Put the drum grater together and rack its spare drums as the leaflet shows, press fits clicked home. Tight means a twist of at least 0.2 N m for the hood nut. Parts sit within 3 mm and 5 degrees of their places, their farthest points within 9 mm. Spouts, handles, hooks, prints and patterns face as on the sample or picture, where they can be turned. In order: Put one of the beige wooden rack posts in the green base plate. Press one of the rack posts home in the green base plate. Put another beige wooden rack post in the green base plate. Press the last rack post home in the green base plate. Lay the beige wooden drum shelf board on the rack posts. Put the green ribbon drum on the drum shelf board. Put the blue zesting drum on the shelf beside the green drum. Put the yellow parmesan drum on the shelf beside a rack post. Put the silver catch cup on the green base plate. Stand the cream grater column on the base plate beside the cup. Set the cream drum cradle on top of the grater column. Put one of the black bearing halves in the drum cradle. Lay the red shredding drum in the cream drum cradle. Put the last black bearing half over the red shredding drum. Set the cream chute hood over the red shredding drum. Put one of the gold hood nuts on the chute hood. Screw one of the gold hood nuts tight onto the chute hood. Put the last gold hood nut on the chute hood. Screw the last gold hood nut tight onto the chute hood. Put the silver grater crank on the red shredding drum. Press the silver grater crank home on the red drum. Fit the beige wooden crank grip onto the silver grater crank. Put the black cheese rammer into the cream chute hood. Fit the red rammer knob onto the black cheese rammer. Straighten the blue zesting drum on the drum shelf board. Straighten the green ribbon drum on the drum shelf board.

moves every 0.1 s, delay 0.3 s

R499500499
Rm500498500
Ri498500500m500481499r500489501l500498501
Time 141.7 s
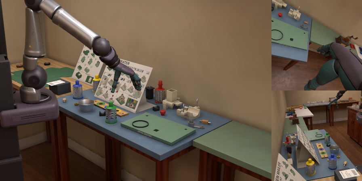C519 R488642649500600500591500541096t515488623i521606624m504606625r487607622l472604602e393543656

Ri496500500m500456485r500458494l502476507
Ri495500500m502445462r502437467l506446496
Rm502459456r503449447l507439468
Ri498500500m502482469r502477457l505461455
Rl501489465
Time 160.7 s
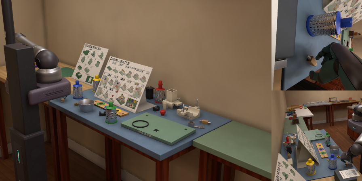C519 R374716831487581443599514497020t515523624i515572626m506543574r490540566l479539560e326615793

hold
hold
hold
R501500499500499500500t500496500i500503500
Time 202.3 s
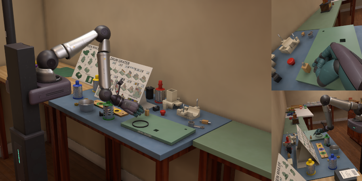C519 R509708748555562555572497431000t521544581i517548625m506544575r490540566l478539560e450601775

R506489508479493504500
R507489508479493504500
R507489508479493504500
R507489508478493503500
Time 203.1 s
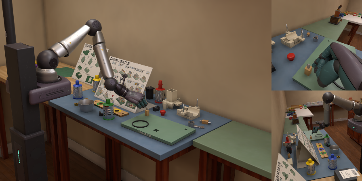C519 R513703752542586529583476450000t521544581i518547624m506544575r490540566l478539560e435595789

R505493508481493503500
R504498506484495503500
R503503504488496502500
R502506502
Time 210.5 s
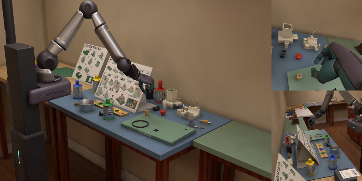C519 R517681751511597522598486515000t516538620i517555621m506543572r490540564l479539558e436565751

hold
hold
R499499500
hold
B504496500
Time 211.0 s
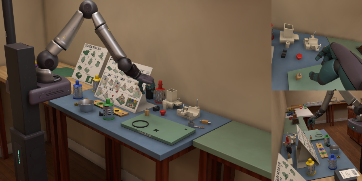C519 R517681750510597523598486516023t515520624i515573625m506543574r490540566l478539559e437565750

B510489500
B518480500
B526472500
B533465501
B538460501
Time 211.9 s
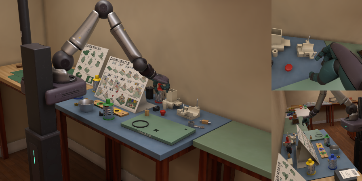C519 R545680749510597523598486516023t515520624i515573625m506543574r490540566l478539559e464565749

B547450501
B545452501
B541455500
B537460500
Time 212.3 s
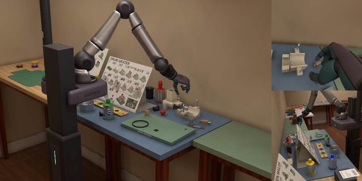C519 R574681748510597523598486516023t515520624i515573625m506543574r490540566l478539559e493565748

B532466500
B526473500
B518480500
B511488500
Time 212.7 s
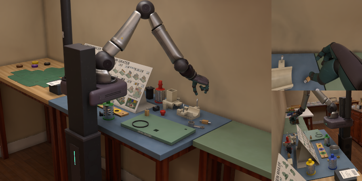C519 R598681746510597523598486516023t515520624i515573625m506543574r490540566l478539559e516565746

hold
hold
hold
hold
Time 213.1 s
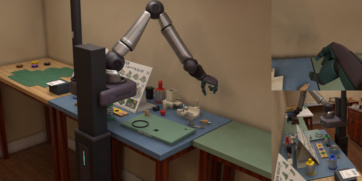C519 R606681746510597523598486516023t515520624i515573625m506543574r490540566l478539559e524565746

hold
R500502499501498501500
R500504498501496502500
R501508495502491503500
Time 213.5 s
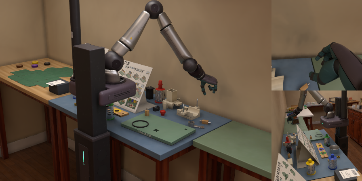C519 R605681746510597523598486516023t515520624i515573625m506543574r490540566l478539559e524565746

R503513493503487504500
R504517491504484506500
R504520491505482507500
R504521490505480508500
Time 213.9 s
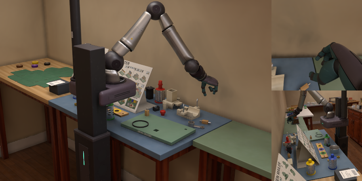C519 R605683746506597525596488524023t515520624i515573625m506543574r490540566l478539559e528567743

R504522490505479508500
R504523490506479508500
R503523490506479508500
R503523490506480508500
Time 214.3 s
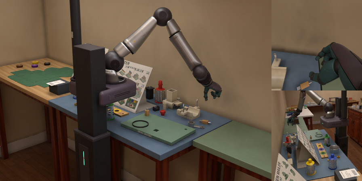C519 R607690743491595530590494544023t515520624i515573625m506543574r490540566l478539559e537576737

R503522491505480508500
R504523491505480508500
R504523492505479507500
R504523491505479507500
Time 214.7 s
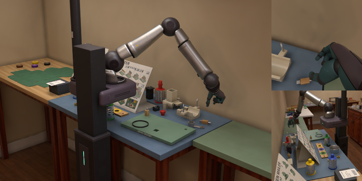C519 R608697740475591532578499563023t515520624i515573625m506543574r490540566l478539559e547589732

R503522492505479507500
R502522493505481507500
R501522494505482507500
R499521496504486506500
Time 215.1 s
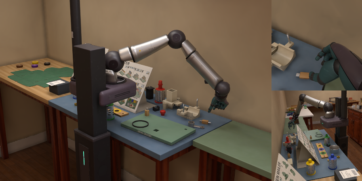C519 R609705737460587529560501580023t515520624i515573625m506543574r490540566l478539559e554605726

R497519498503489504500
R495514500
R495509501501497501500
R496504501
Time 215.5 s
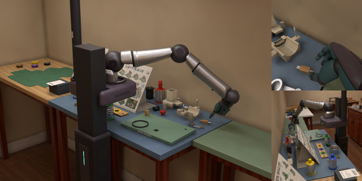C519 R609712735449582525545500589023t515520624i515573625m506543574r490540566l478539559e557621721

hold
hold
hold
hold
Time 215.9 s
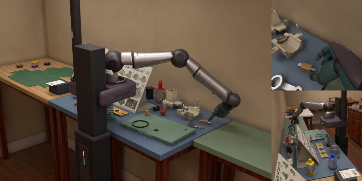C519 R608714736448582525543500590023t515520624i515573625m506543574r490540566l478539559e557625721

R498499500
R498499501
hold
R498499501
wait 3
R497501501
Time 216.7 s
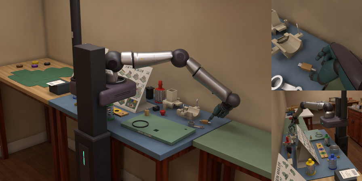C519 R608715736448582525543500590023t515520624i515573625m506543574r490540566l478539559e557624721

R496503501
R494504502
R494505502
R494505502
R494505502
R494505502
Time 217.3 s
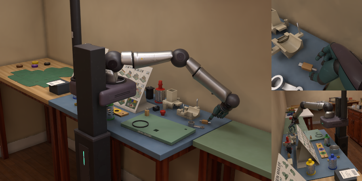C519 R607716736448582525543500590023t515520624i515573625m506543574r490540566l478539559e557624722

R494505502
R495505501
R495505501
R495505501
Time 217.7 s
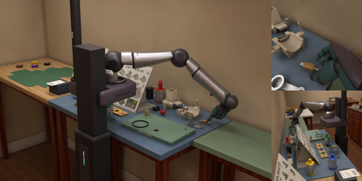C519 R605718737448582525543500590023t515520624i515573625m506543574r490540566l478539559e557624722

R494505502
R494505502
R494505502
R495506502
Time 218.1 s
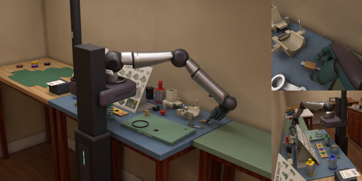C519 R604720737448582525543500590023t515520624i515573625m506543574r490540566l478539559e557625723

R495505502
hold
hold
R498500500
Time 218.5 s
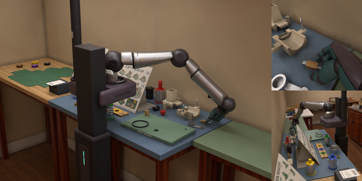C519 R602722738448582525543500590023t515520624i515573625m506543574r490540566l478539559e557625723

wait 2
Rt500505500i500496500
R499499500
Rt500505500i500495500
Rt500504500i500495500
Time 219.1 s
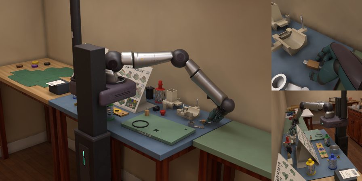C519 R602722738448582525543500590023t515521624i515573625m506543574r490540566l478539559e557625724

Rt500504500i500495500
Rt500504500i500495500
Rt499504500i500495500
Rt499504500i500495500
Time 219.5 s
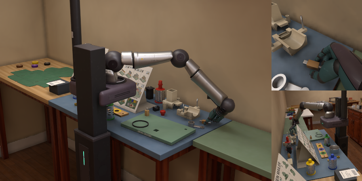C519 R602722738448582525543500590014t515527624i515567625m506543574r490540566l478539559e557625724

Rt500504500i501495500
Rt500502499i500497499
Rt500507498i501493498m500500498r500500498l501500499
Rt501511496i502489496m500500497r500500497l501500497
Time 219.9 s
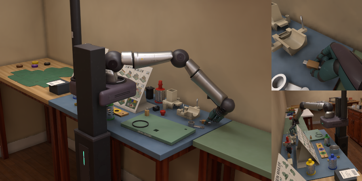C519 R602722738448582525543500590008t515530625i515563626m506543574r490540566l478539559e557625724

Rt500508498i501493498m500500497r500500497
Rt501505499i501495499m500500497r500500497l501500497
R499498500m500500497r500500497
R499495500m500500497r500500497l500500498
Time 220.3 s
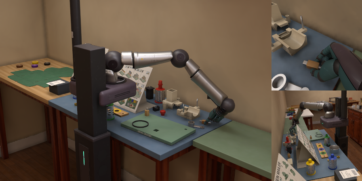C519 R602722738448582525543500590006t515531624i516561625m506543572r490540564l479539558e557625724

R499490499499500499500i500495498m500500497l500501498
R500482496498500497500
R502476492496501494500m500500497r500501499l500501499
R504473485493502489500e495460503
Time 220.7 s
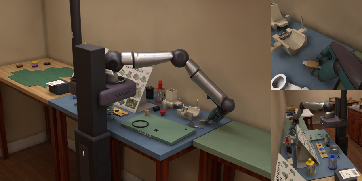C519 R602721738448582525543500590007t515531624i516562626m506544568r490540560l479539554e557624724

R506472479490503485500e493455505
R508473473488503482500m500501499r499501499l500501499e489452506
R509474471487503480500t500507498i501493498
R510476469486503479500t500509498i501492498m500501499r500501498l500501498
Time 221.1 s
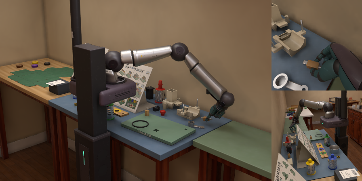C519 R604714734457588520545502589007t516531624i515562625m507544565r490540559l479540554e556613725

R510476469486503479500t501507498i501494498r500501498
R510476469486504479500t501508498i501492498m500500499
R510477470486504479500t501509497i501490497m500500499r500501499
R510477469486504479500t501505499i501495499
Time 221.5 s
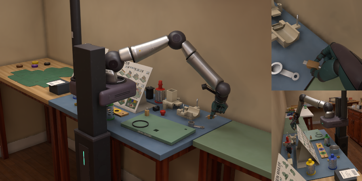C519 R608707724479597507549504587007t515531624i515562625m507545564r490542557l478542552e552598728

R510478469486503479500i501494498
R510478469486503479500i501495499m500500501r500500501l500500501
R510479470486504480500t500505499
R509480472487504481500
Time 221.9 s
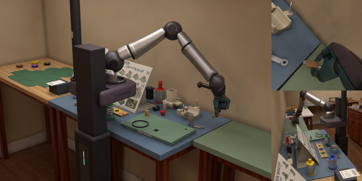C519 R613699713502600492554506584008t516531624i515562625m507545564r490542557l478542551e546587729

R508482475488503483500t500507498i501493498
R505486481491502487500
R503490487494501491500
R501495493496501495500
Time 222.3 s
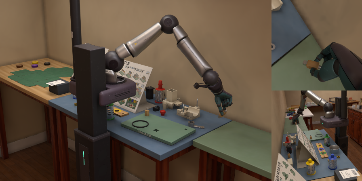C519 R617693703523594477558506581008t516531624i516562625m507545564r490542558l478542552e542580728

hold
hold
hold
hold
